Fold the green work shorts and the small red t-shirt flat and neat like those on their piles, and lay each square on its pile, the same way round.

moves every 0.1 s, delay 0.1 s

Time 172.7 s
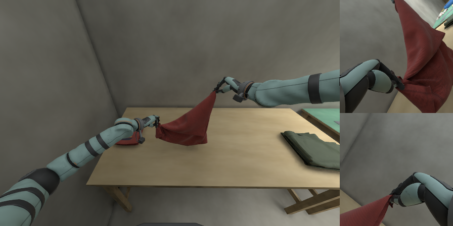C538 R554560368456575550491442581000t511536605i518540605m503542606e609505274 L484612365532587538444550434000t509451598i516469600m503444604e403596283 E500536

Lt502538507i503462505m500483501
Lt502536506i501467504m500485501
Lt502526501i499478499
hold
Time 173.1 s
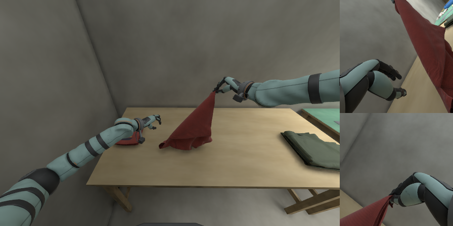C538 R554560368456575550491442581000t511536605i518540605m503542606e609505274 L484612365532587538444550434036t511482605i519436607m503429605e403596283 E500536

Lt501506499
hold
hold
hold
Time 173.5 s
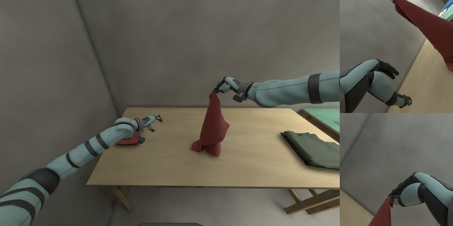C538 R554560368456575549491442581000t511536605i518540605m503542606e609505274 L484612365532587538444550434055t512494605i518427605m503426605e403596283 E500536

hold
hold
hold
L498500499
